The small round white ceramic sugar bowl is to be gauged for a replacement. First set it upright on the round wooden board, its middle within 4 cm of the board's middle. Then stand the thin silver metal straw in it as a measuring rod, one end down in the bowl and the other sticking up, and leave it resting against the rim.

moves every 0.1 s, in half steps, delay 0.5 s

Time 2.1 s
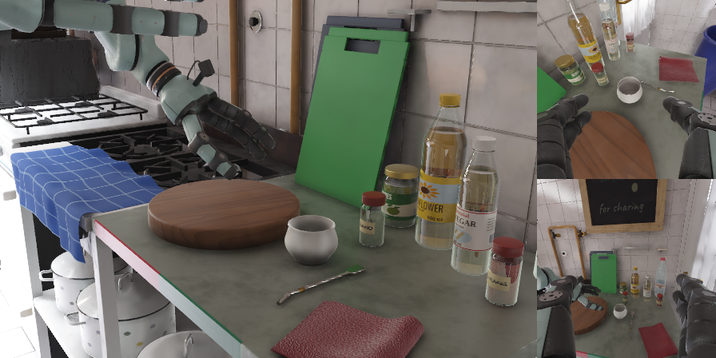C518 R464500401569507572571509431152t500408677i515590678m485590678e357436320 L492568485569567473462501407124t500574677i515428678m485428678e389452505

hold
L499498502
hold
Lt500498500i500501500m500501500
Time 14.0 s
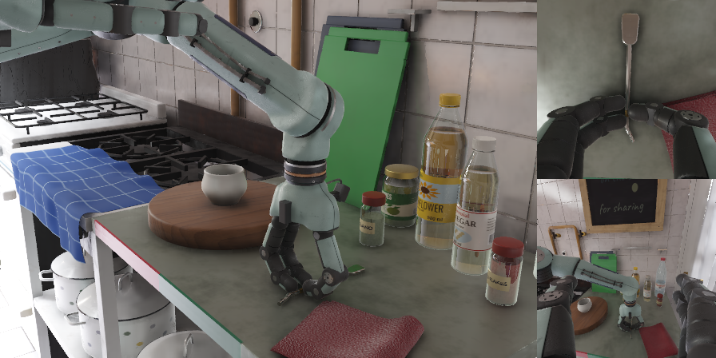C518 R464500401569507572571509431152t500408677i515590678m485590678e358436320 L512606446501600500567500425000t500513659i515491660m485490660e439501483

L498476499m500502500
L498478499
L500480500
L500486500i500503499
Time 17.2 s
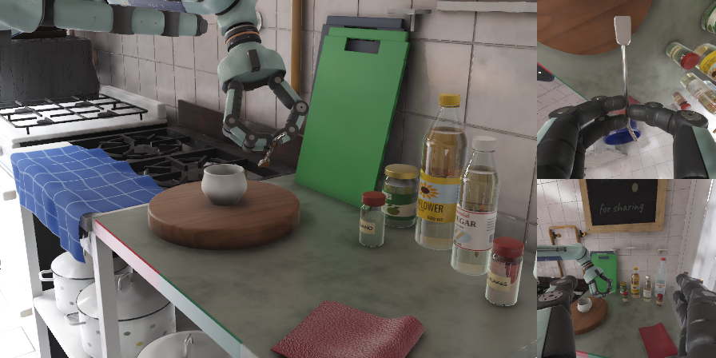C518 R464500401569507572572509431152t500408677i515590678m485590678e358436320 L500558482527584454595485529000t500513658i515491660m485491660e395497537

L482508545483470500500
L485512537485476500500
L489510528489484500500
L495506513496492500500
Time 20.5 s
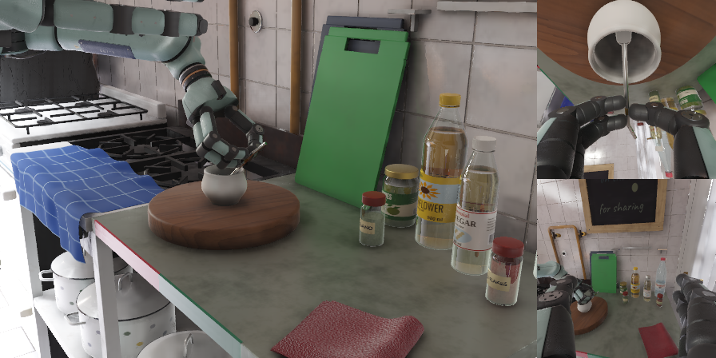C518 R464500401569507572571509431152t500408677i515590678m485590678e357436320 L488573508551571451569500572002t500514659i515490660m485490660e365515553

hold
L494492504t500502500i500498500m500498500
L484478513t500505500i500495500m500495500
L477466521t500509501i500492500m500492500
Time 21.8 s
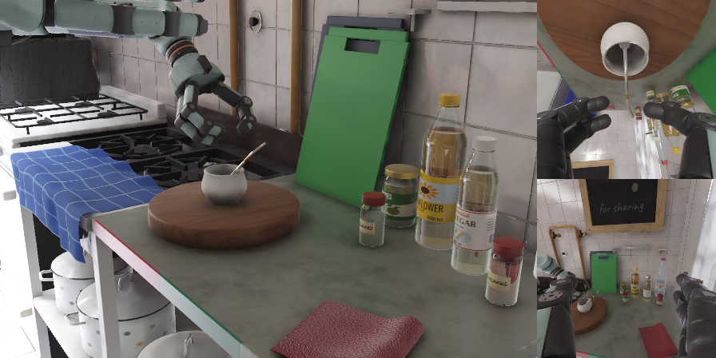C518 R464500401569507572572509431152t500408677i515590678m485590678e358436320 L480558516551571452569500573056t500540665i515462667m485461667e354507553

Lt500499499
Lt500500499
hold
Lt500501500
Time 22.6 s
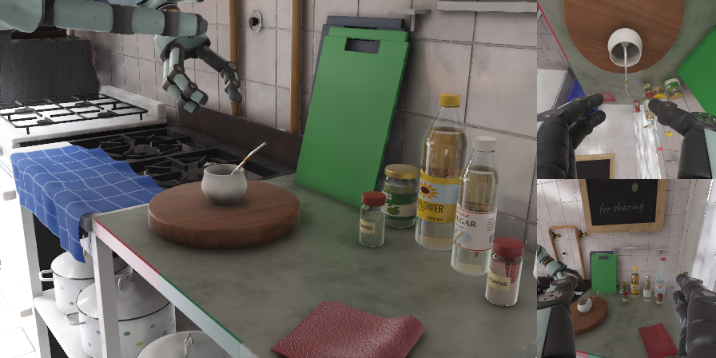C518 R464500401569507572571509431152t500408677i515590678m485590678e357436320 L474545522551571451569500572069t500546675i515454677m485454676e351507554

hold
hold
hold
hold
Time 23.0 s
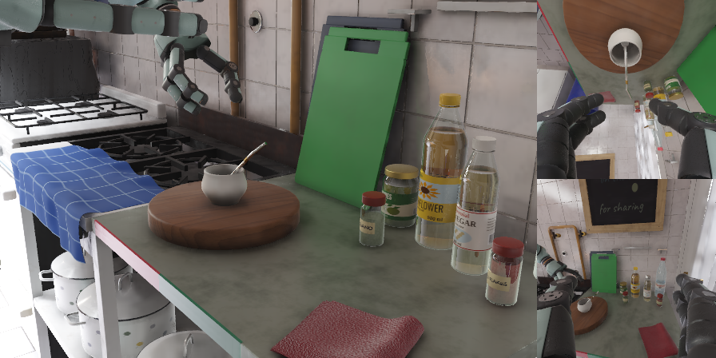C518 R464500401569507572571509431152t500408677i515590678m485590678e357436320 L474545521551571451569500572070t500547675i515454677m485454676e351507554

hold
hold
hold
hold
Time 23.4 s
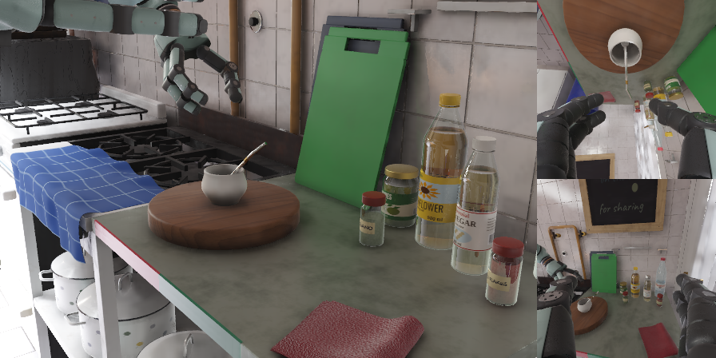C518 R464500401569507572571509431152t500408677i515590678m485590678e357436320 L474545522551571451569500572070t500547675i515454677m485454676e351507554

done
